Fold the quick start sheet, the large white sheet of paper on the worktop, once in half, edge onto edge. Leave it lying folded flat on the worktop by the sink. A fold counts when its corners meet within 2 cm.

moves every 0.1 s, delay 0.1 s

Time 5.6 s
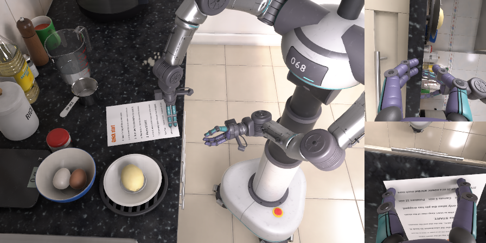C553 R485706414500600500518500402083t500450596i508549597m492549597e510618434 L513708389405500470500400500020t500516596i508485597m492485597e581681362

R499502523500482500500
R499502523500481500500
R499502522500481500500
R498502520500480500500
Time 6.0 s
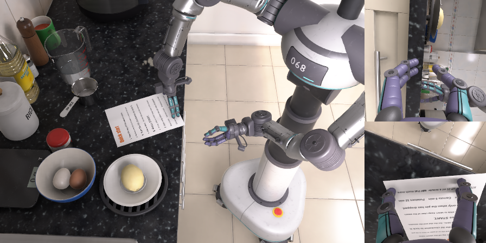C553 R485706422500600500541500409083t500450596i508550597m492550597e508617441 L513708390405500470500400500020t500516596i508485597m492485597e581681362

R498502518500480499500
R498502516500481499500
R498502514500481500500
R498501512500480500500
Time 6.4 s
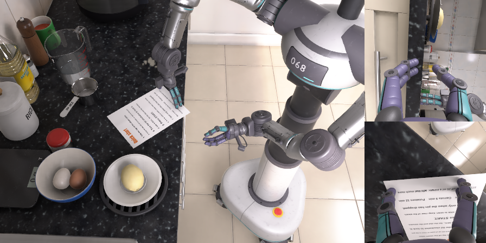C553 R484706430500600500565500424083t500450596i508550597m492550597e507616448 L513708390405500470500400500020t500516596i508485597m492485597e581681362

R498501509500480500500t500499500
R498502507500481500500
R498502505500481499500
R498501503500480499500
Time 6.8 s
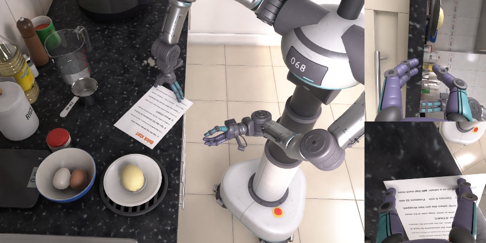C553 R483706433499600500583500445083t500451596i508550597m492550597e506617453 L513708390405500470500400500020t500516596i508485597m492485597e581681362

R498501500500480500500t500499499i500499500m500499500
R499501497500480500500
R500501495500481500500
R500501494500481500500
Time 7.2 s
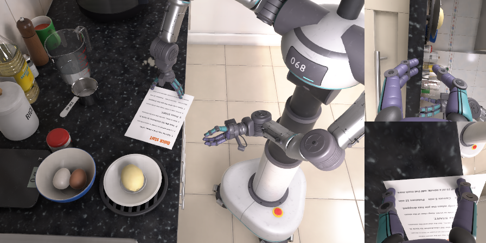C553 R482706433500600500596500471083t500450596i508549597m492549597e505618456 L513708390405500470500400500020t500516596i508485597m492485597e581681362

R500501493500484500500m500500501
R500501494500488500500
R501501496500493500500
Ri500500501
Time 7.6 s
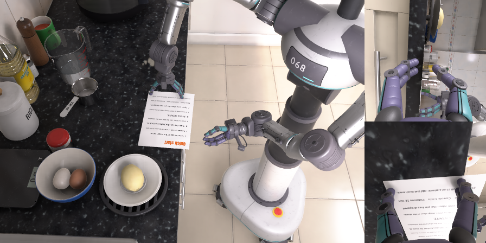C553 R482706431500600499600500493083t500449596i508549596m492549597e504619456 L513708390405500470500400500020t500516596i508485597m492485597e581681362

hold
hold
Rt500500501 L491501497
Rm500500499 L481501493
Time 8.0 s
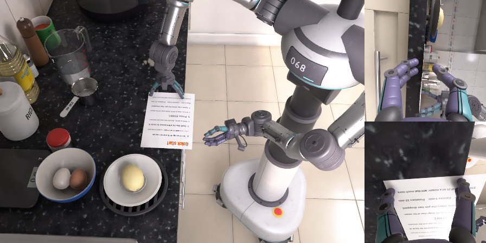C553 R482706430500600499600500495083t500449596i508549597m492549597e504620456 L513708390405500470500400500020t500516596i508485597m492485597e581681362

Ri500500499 L475501492
R500502500 L475502491500501500500
L480501493
Rt500501500 L486500496
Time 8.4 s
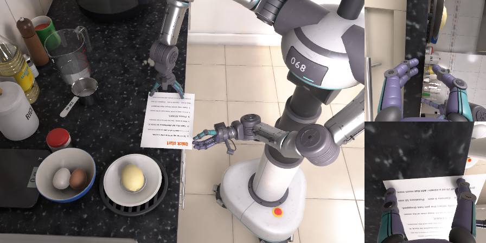C553 R482706430500600499600500495083t500450596i508549597m492549597e504619456 L503709386404500470500400500020t500516596i508485597m492485597e578680366

Rt500501499m500501500 L493500498
hold
hold
Lt500498500i500502500m500502500
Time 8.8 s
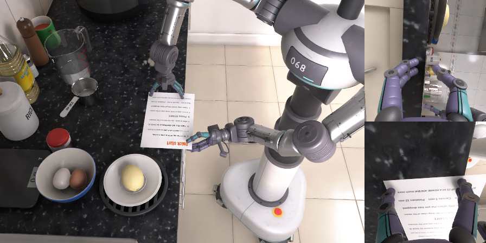C553 R482706430500600499600500495083t500450595i508550596m492550596e504619456 L500709385404500471500400500020t500516596i508485597m492485597e576679367

Ri500499501 Lt500495500i500505500m500505500
Rt500501501 Li500505500m500505500
Lt500495500i500505500m500505500
Rm500499501 Lt500495500i500506500m500506500
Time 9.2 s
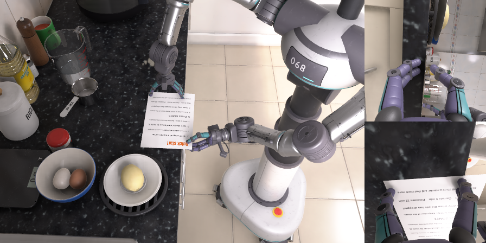C553 R482707430500600499600500495083t500450595i508550596m492550596e504620456 L500709385404500471500400500012t500512596i508489597m492489597e576679367

Lt500495500i500506500m500506500
Ri500499501 Lt500495500i500506500m500506500
Lt500495500i500506500m500506500
Rt500501501i500498501 Li500503500m500503500
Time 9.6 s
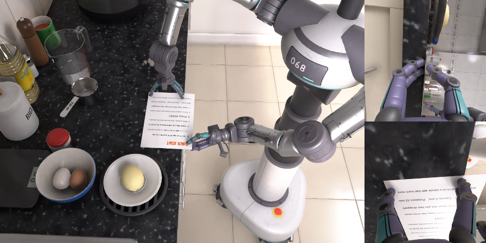C553 R482706430500600499600500495083t500450596i508550597m492549597e504620456 L500709385404500471500400500000t500506596i508495597m492495597e576679367

Lt500497499i500503499m500503499
Lt500496498i500504498m500504498
hold
Ri500499500
Rm500500499
L500498500496500500500
Rt500502500 L499496500490500501500
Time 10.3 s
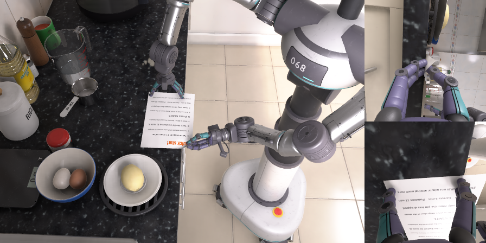C553 R482706430500600499600500495083t500450596i508549597m492549597e504619456 L500709385404500471500400500000t500505596i508497597m492497597e576679367

L499493501482500501500
L500491502475500501500
Rt500502501 L500488503469500502500
Ri500498501m500499501 L500486504466500502500
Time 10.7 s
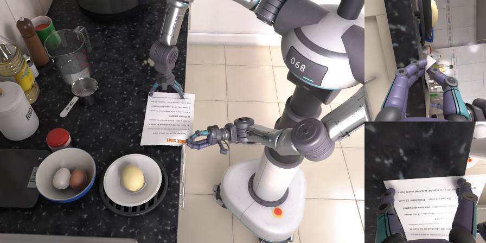C553 R482706430500600499600500495083t500450595i508550596m492550596e504620456 L500706386404492472501403525000t500505596i508497597m492497597e575678368

L501486505465500502500
L501487506464500502500
Ri500498501 L500487507464500502500
L500487508464500502500
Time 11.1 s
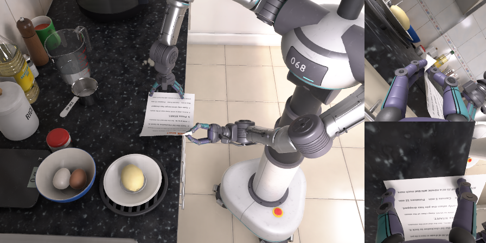C553 R482706430500600499600500495083t500450596i508550597m492549597e504619456 L500700388405476481504428570000t500504596i508497597m492497597e572674369

Rt500502501 L501488510464500501500
L501488511464500501500
L500491511464501500500
Ri500497500 L500494512464501499500e498489494
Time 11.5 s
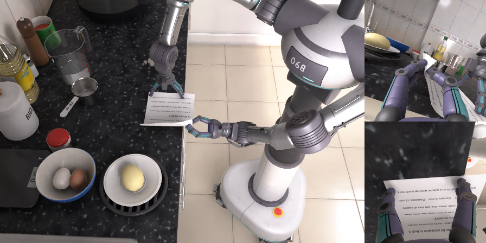C553 R482706430500600499600500495083t500450596i508550597m492549597e504620456 L500695392405468496505474597000t500504596i508498597m492497597e570669368

L501497512464501499500e499491494
L501498512464502499500e499490494
Ri500498501 L501498513464502499500e498487495
Ri500499501 L501499514464502499500e499487494
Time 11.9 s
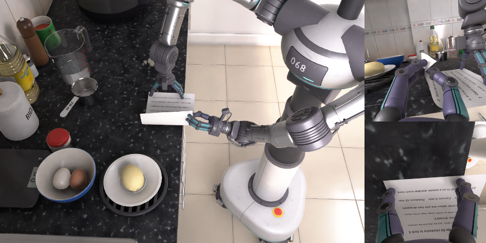C553 R482706430500600499600500495083t500450596i508548596m492549597e504620456 L500693398405472515507527596000t500504596i508498597m492497597e569664366

L501499514464503498500e497484496
L500499514464503498500e498484496
Ri500500501m500499501 L500502514464504499500e499486497
L501505514464505499500e499492498
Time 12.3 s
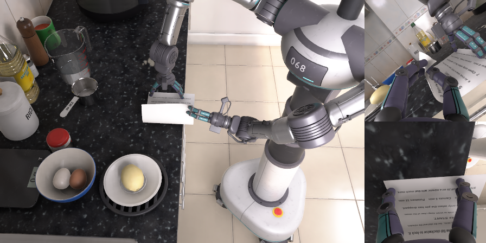C553 R482706430500600499600500495083t500450596i508548597m492549597e504620456 L500693404405487530511572568000t500504596i508498597m492497597e568658364

L501508517464505500500e498496502
Rt500502501 L501510521466505501500e498500505
Ri500501500 L501511522473504501500e498504507
R501501500i500501499m500499500 L501509519482502501500e497506509
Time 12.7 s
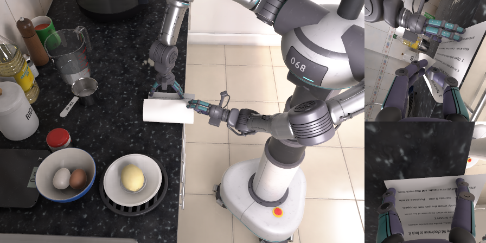C553 R482706430500600499600500495083t500450596i508548598m492549597e504619456 L501696412408505538515596522000t500504596i508498597m492497597e567656365

R501497499 L501507516490501501500e499507507
R501491497 L501505512495501500500e499507506
R501483497t500500499 L501503508e500506504
R501477497t500499499m500501499 L501502505e500507503
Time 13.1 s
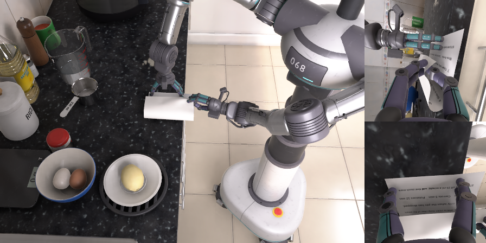C553 R482705430500600499600500495083t500452597i508549597m492548597e505619456 L501700418409512539514599503000t500504596i508498597m492497597e566659368

R500476496500498500500t500498499 L500502506e501508502
R499479493501497500500 L500502508e501509503
R499486488501496500500 L501503513e501512506
R499492484500496500500 L502504517e502514508
